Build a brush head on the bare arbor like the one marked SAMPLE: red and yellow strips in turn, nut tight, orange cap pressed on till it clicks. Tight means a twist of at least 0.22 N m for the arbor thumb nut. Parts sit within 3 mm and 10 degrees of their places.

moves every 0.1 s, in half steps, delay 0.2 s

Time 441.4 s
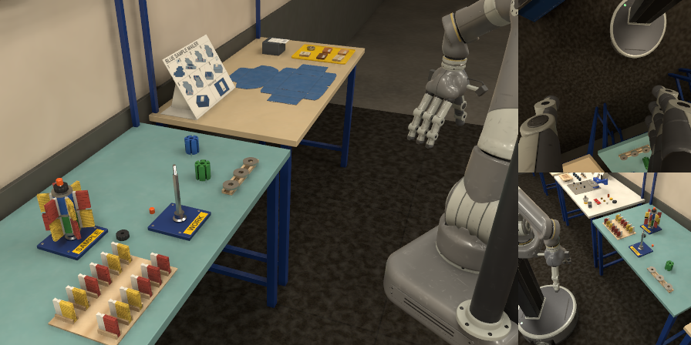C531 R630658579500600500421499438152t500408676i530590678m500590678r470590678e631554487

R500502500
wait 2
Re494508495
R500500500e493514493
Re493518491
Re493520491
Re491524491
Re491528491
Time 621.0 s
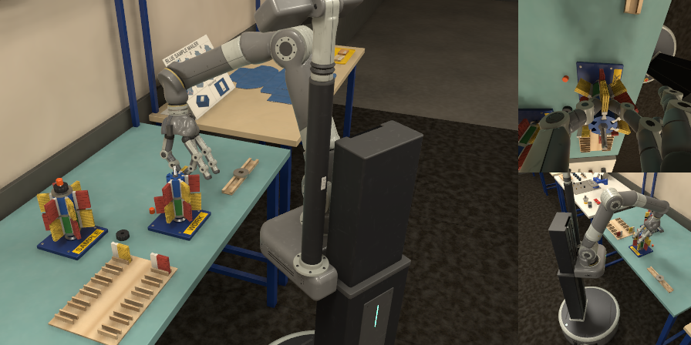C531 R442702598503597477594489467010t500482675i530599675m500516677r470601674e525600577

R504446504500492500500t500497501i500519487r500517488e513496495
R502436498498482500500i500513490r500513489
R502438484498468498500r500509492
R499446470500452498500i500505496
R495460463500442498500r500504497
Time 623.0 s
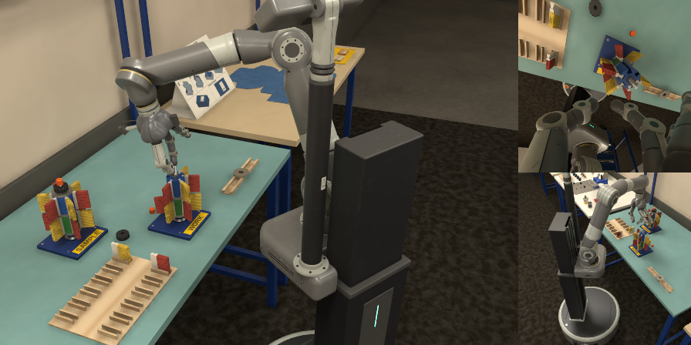C531 R440681568521597511499489599020t500477676i530625657m500521678r470625657e523599569

R497512468500438500500
R497514470500438500500
R497512468500438500500
R497510470500438500500
R497512472498438500500
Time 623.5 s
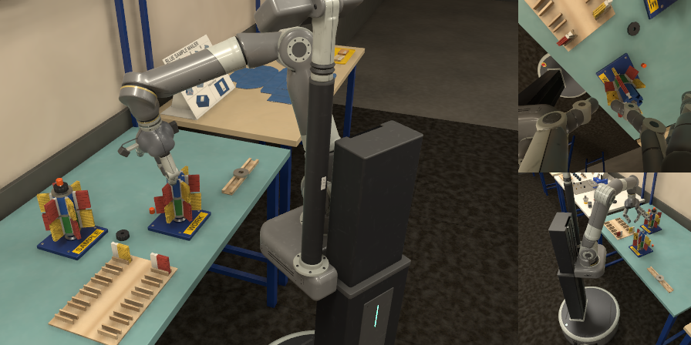C531 R439685558510597522437489577020t500477676i530625657m500521678r470625657e526597564

R497514472498438500500
R497514470500438500500
R497514470500438500500e526492478
R497516472500438500500e528492477
R497520474498438500500e529492471
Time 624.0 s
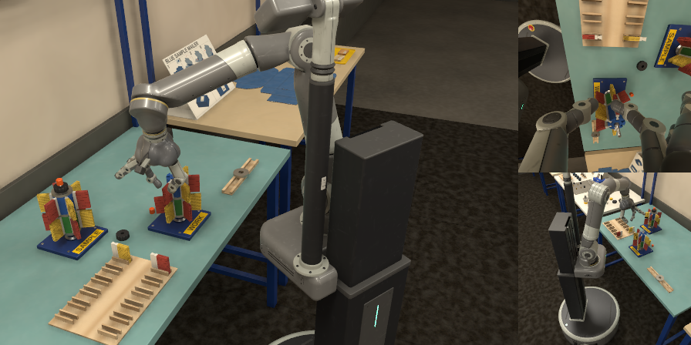C531 R437688550498597524406490532020t500477676i530625657m500521678r470625657e531595560

R497522470498436500500e527492468
R497526470498438502500e525494468
R497532472498438502500e521496472
R495536469500438500500e510498483
R493542467500438500500e497502510
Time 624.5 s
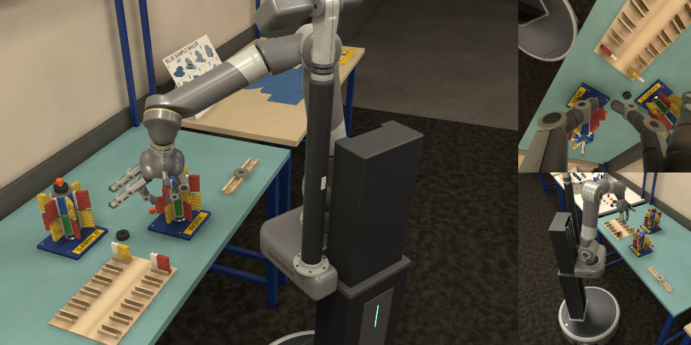C531 R436693542484597517405490471020t500477676i530625657m500521678r470625657e537594553

R493548465498436500500e484506541
R495558467498438500500e468510565
R495566463498438500500
R493572463498442502500
R495574469498452502500
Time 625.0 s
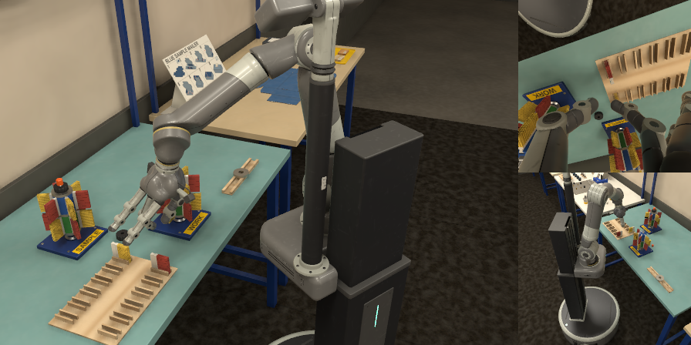C531 R435707533478597505439490421020t500477676i530625657m500521678r470625657e533595561

R500564482498472500500
R501546494498490500500
R502524498500498502500
hold
hold
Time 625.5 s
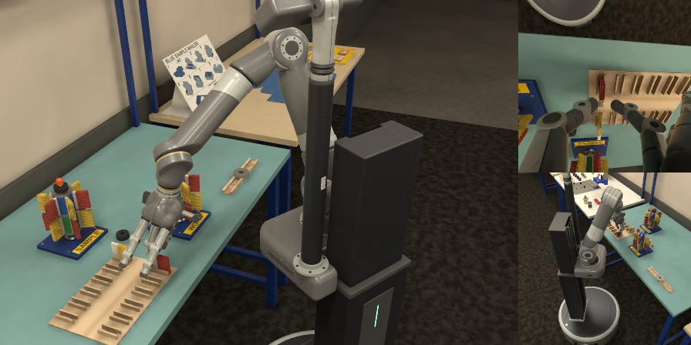C531 R434723527478597497466489407020t500477676i530625657m500521678r470625657e519601573

hold
R498516500
R500530500
R500534502
R500530500
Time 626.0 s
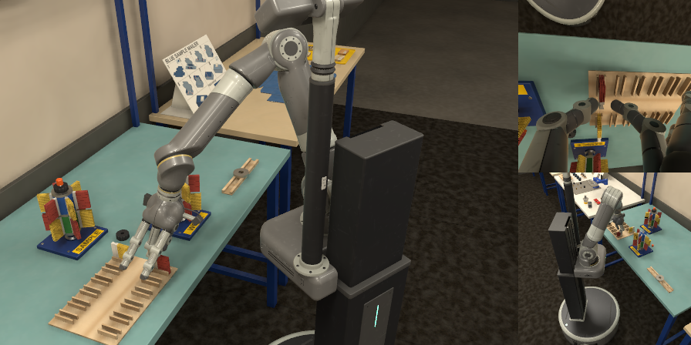C531 R434725527477597497466489407020t500477676i530625657m500521678r470625657e518601573

R502520500
hold
hold
hold
Rt500504500m500497501
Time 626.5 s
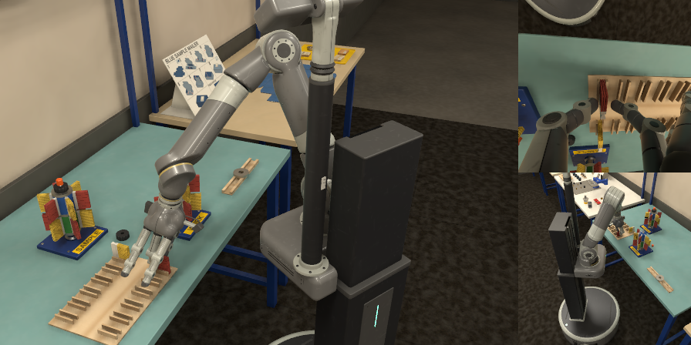C531 R434730527477597497465489407020t500477676i530625657m500521678r470625657e515603573

Rt500505500m500496501
Rt500505500m500496500
Rt500505500m500494500
Rt500505500m500494500
Rt500505500m500495500
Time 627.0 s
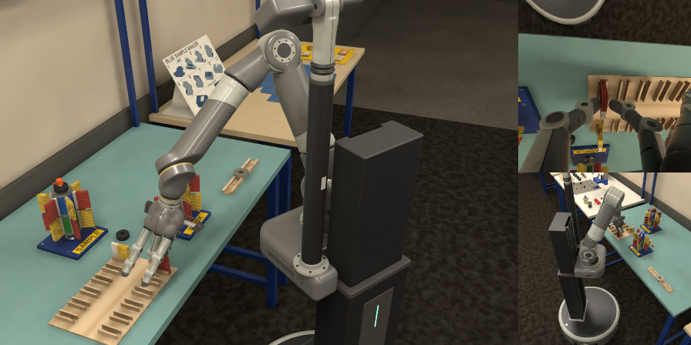C531 R434730527477597497466489407012t500482676i530625657m500517678r470625657e515603573

Rt500501499m500498499
Rt500508496i500497503m500487494r500498502
Rt500515493i500493506m500475488r500494505
Rt500520490m500469483r500491508
R500500500i500492506m500470484r500492507
